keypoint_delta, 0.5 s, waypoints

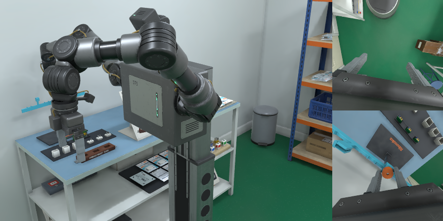R -658 670 1887, 0 100 0, 17 0 -99, 35. L -280 471 877, 0 100 0, 64 0 -77, 110. Base. Camera 1703, -1 38 93, 100 2 0

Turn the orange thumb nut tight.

R499499500458501461545500539 L500500500 B500500500
